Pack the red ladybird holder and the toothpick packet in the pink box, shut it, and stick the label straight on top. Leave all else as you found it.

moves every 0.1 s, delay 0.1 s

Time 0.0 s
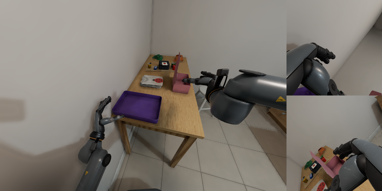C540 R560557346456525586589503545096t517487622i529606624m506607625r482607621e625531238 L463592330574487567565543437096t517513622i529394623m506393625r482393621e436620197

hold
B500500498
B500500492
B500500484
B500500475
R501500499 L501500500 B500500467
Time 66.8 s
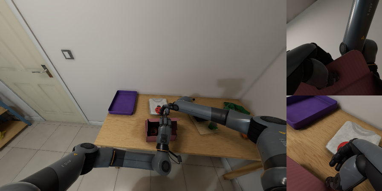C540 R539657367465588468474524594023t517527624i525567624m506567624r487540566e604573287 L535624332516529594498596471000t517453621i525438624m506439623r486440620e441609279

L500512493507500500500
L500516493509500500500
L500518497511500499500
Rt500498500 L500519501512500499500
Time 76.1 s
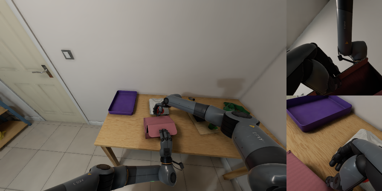C540 R528661375471588463460524588022t517528623i525567624m506567624r487540566e588578297 L535643326495516599501599484000t517466623i524451624m506450624r487450621e460618263

Rt500497501 L498490510504500500500
L498491511504500500500
Rt500496500 L498492512504499500500
L498494513504499500500
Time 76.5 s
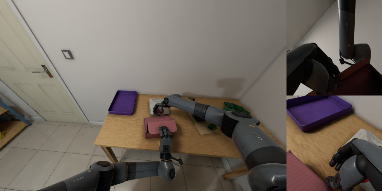C540 R528661375471588463460524588022t517528624i525567624m506567624r487540566e588578297 L534639329496511599501599490000t517466623i524451624m506450624r487451621e460617265

L498495514504500501500
Rt500495501 L498497514504500501500
L498499510
Rt500494501
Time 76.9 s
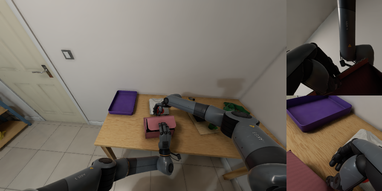C540 R528661375471588463460524588021t517529623i525567624m506567624r487540566e588578297 L534637334495504600500600496000t517466623i524451624m506450624r487451621e462615267

Rt500493501
Rt500492501
hold
Rt500492501 Lt499506500i500501500m500501500r500501500
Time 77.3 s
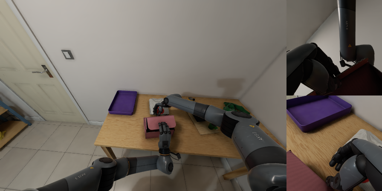C540 R528661375471588463460524588022t517528623i525567624m506567624r487540566e588578297 L534637335495504600500600496000t517466623i524451624m506449624r487450621e462615267

Rt500492501 Lt498511501i500501500m500501500r500501500
Rt500492501 Lt498511501r500501500
Lt498511501r500499500
Lt498511500m500499500
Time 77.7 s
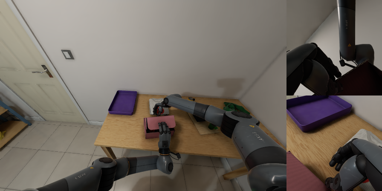C540 R528661375471588463460524588025t517525624i525567624m506567624r487540566e588578297 L534637335495504600500600496011t515477624i524451624m506450624r487451621e462615267

Rt500496501 Lt498511500m500499500
Lt498511499r500501500
Rt500498501 Lt498510499r500501500
hold
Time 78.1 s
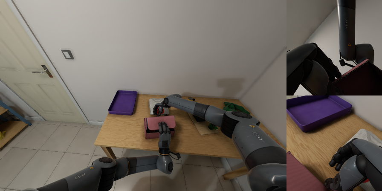C540 R528661375471588463460524588027t516523624i525567624m506567624r487540566e588578297 L533637335495504600500600496024t513490624i524451624m506449624r487450621e462615267

Rt500499500
Rt501500500
Lt500501500
Rt500501500
Rt500501500 L500500501499500500500
L500501502495501499500t500501500
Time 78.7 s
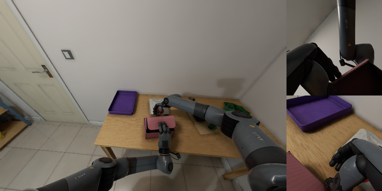C540 R528661375471588463460524588026t517524624i525567624m506567624r487540566e588578297 L533637335495505600500600495029t512496623i524451624m506449624r487451621e462615267

Rt500501499 L499502503490501499500
Rt500501499 L499503505486501498500
L499503506485500498500t500501500m500501500
L499503506484500498500m500501500
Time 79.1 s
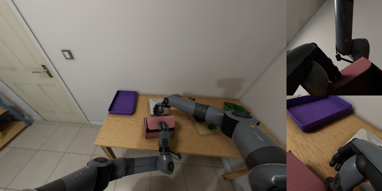C540 R528661375471588463460524588023t517527623i525567624m506567624r487540566e589578297 L533638337497521598503598479030t512496623i524451624m506448625r487451621e457616268

L499503507484500499500
L499504506485500499500t500499501
L499504505487500498500t500497501
Rt500498501 L500504503490500499500m500501500
